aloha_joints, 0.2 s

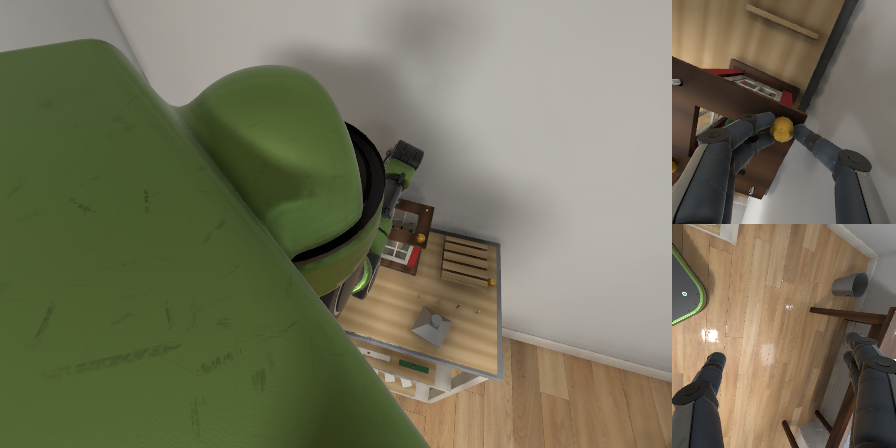R joints 21 -21 111 0 -105 0, 339 -316 111, 40 -15 -90, 85 -31 43, 126, tips 0 -75 146, 12 74 147, -12 74 147. L joints 42 21 81 -16 -67 -154, 484 621 210, -2 -4 -100, 40 91 -4, 18, tips 0 18 145, 12 -18 147, -12 -16 147. Torso joints 842. Base. Head 68 55. Camera 60 69 998, 22 54 -82, 93 -38 0
[0.737, 0.361, 1.406, -0.271, -1.168, -2.693, 0.14, 0.000, 0.018, 0.145, 0.012, -0.018, 0.147, -0.012, -0.016, 0.147, 0.359, -0.365, 1.936, 0.000, -1.828, -0.008, 1.00, 0.000, -0.075, 0.146, 0.012, 0.074, 0.147, -0.012, 0.074, 0.147, 0.842, 0.000, 0.000, 0.000, 1.181, 0.952]

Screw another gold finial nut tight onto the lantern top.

[0.687, 0.436, 1.297, -0.588, -1.422, -2.038, 0.16, 0.000, 0.018, 0.144, 0.012, -0.018, 0.146, -0.012, -0.016, 0.146, 0.358, -0.363, 1.935, 0.000, -1.828, -0.007, 1.00, 0.000, -0.075, 0.146, 0.012, 0.074, 0.147, -0.012, 0.074, 0.147, 0.842, 0.000, 0.000, 0.000, 1.181, 0.952]
